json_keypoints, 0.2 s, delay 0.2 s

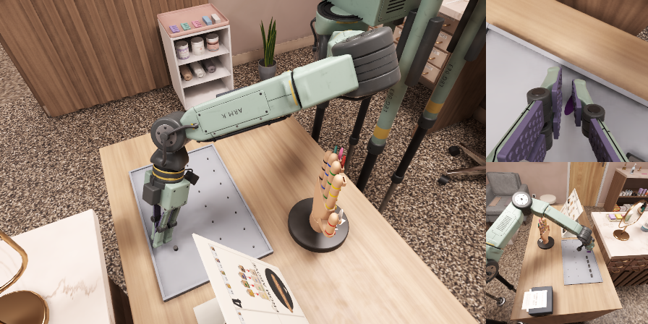R 831 189 42, 41 25 -88, 39 -92 -8, 10. Base. Camera 815 594 658, -30 -61 -74, -88 47 -3
{"arm": {"points": [782.5, 159.6, 147.1, 825.6, 202.8, 42.7, 837.3, 175.3, 40.4]}, "base": [0.0, 0.0, 0.000]}

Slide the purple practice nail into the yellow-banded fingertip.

{"arm": {"points": [782.9, 158.9, 140.3, 825.4, 202.6, 35.9, 837.5, 175.2, 33.6]}, "base": [-0.1, 0.2, 0.000]}
